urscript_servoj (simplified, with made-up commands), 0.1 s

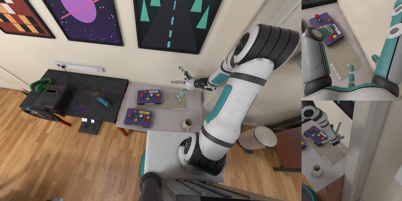R joints 20 37 122 90 44 -19, 580 -3 236, 48 57 -67, 28 -82 -50, 130, tips 0 -73 147, 112 -37 129, 43 59 146, -43 58 147, -113 -36 129. Torso joints 696. Camera 8 190 971, 48 3 -87, 6 -100 0
servoj([0.3518, 0.6450, 2.1321, 1.5757, 0.7765, -0.3391])
rq_move(46)
set_thumb([0.000, -0.073, 0.147])
set_index([0.112, -0.037, 0.129])
set_middle([0.043, 0.059, 0.146])
set_ring([-0.043, 0.058, 0.147])
set_little([-0.113, -0.036, 0.129])
set_torso([0.696])

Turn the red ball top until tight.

halt
